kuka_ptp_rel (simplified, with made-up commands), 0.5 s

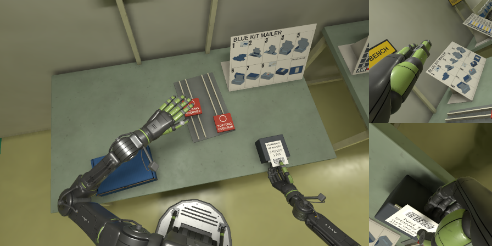R joints 54 68 -99 109 -12 -19 -96, 490 -244 876, 87 49 0, 0 -1 -100, 27, tips 15 26 124, 21 68 125, 4 68 125, -13 68 122, -28 71 110. L joints 7 59 6 133 62 -46 10, 461 232 1131, 54 -31 -78, -68 40 -62, 29, tips 56 -104 74, 27 -143 97, 5 -152 104, -17 -145 97, -40 -123 85. Torso joints 476. Base. Camera 190 114 1945, 32 10 -94, 30 -95 0

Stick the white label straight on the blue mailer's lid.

R: PTP_REL {A1 -0.06, A2 0.05, A3 0.05, A4 -0.01, A5 -0.05, A6 0.06, A7 0.02}
R: GRIP(14.4)
R: SET_thumb({thumb_x -0.8, thumb_y 6.0, thumb_z 0.0})
R: SET_index({index_x 0.0, index_y -4.9, index_z 0.0})
R: SET_middle({middle_x 0.0, middle_y -6.5, middle_z 0.1})
R: SET_ring({ring_x 0.0, ring_y -8.3, ring_z 0.1})
R: SET_little({little_x -0.2, little_y -9.4, little_z 0.1})
L: GRIP(30.2)
L: SET_middle({middle_x 0.0, middle_y -1.2, middle_z 0.0})
